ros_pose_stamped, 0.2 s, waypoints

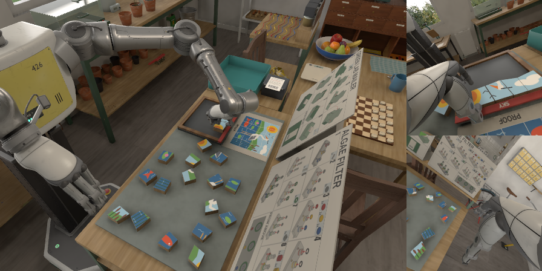R 486 -177 343, 0 0 -100, 100 0 0, 104, tips 9 -10 133, 25 112 135, 7 113 135, -11 113 131. L 555 458 67, -4 26 -96, 99 12 -1, 34, tips 14 -16 125, 16 -85 126, 7 -46 75, -11 -44 67. Base. Camera 874 -339 835, -32 63 -70, 89 46 1
right_pose: {position: {x: 0.4856, y: -0.1771, z: 0.3429}, orientation: {x: 0.707, y: 0.707, z: -0.001, w: 0.000}}
right_gripper: {position: 0.1037}
right_thumb: {thumb_x: 0.0088, thumb_y: -0.0100, thumb_z: 0.1331}
right_index: {index_x: 0.0249, index_y: 0.1122, index_z: 0.1349}
right_middle: {middle_x: 0.0065, middle_y: 0.1127, middle_z: 0.1353}
right_ring: {ring_x: -0.0114, ring_y: 0.1131, ring_z: 0.1313}
left_pose: {position: {x: 0.5546, y: 0.4584, z: 0.0675}, orientation: {x: -0.658, y: -0.741, z: -0.085, w: 0.104}}
left_gripper: {position: 0.0339}
left_thumb: {thumb_x: 0.0137, thumb_y: -0.0156, thumb_z: 0.1250}
left_index: {index_x: 0.0158, index_y: -0.0855, index_z: 0.1264}
left_middle: {middle_x: 0.0067, middle_y: -0.0460, middle_z: 0.0750}
left_ring: {ring_x: -0.0110, ring_y: -0.0439, ring_z: 0.0670}
base: {forward: 0.0000, left: 0.0000, turn_left: 0.000}

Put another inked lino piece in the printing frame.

right_pose: {position: {x: 0.4866, y: -0.1771, z: 0.3423}, orientation: {x: 0.707, y: 0.707, z: -0.001, w: 0.000}}
left_pose: {position: {x: 0.5542, y: 0.4395, z: 0.0666}, orientation: {x: -0.602, y: -0.787, z: -0.076, w: 0.111}}
left_gripper: {position: 0.0342}
left_thumb: {thumb_x: 0.0137, thumb_y: -0.0150, thumb_z: 0.1253}
left_index: {index_x: 0.0158, index_y: -0.0854, index_z: 0.1264}
left_middle: {middle_x: 0.0067, middle_y: -0.0472, middle_z: 0.0799}
left_ring: {ring_x: -0.0110, ring_y: -0.0436, ring_z: 0.0701}
base: {forward: 0.0001, left: -0.0001, turn_left: 0.000}
